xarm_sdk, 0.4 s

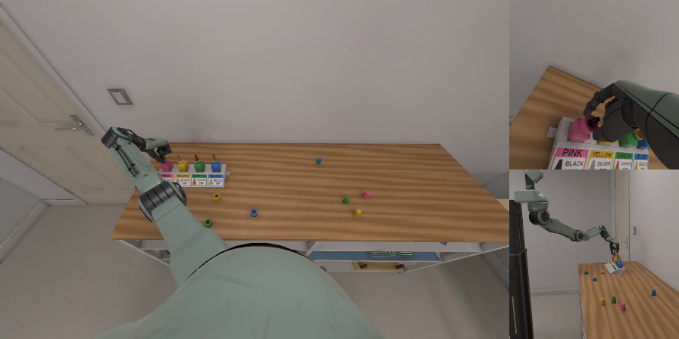R 667 528 125, 0 1 -100, 96 -28 0, 3, tips 0 41 148, 40 73 150, 8 54 84, -13 51 75. Base. Head 5 50. Camera 107 7 758, 64 5 -77, 8 -100 0
arm.set_servo_cartesian([667.2, 527.9, 124.9, 179.9, -0.4, 73.8])
arm.set_gripper_position(22)
arm.move_thumb(0.4, 41.1, 148.2)
arm.move_index(39.7, 72.5, 150.0)
arm.move_middle(7.9, 53.7, 83.9)
arm.move_ring(-13.4, 50.8, 74.6)
base.move(0.0, 0.0, 0.0)
head.move(4.6, 50.4)

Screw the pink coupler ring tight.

arm.set_servo_cartesian([666.7, 527.6, 124.9, 179.9, -0.4, 73.8])
arm.set_gripper_position(0)
arm.move_thumb(11.9, 43.5, 147.4)
arm.move_index(30.9, 67.1, 147.5)
arm.move_middle(7.9, 53.7, 83.5)
arm.move_ring(-13.3, 50.8, 73.9)
base.move(0.1, 0.0, 0.0)
head.move(4.7, 50.4)
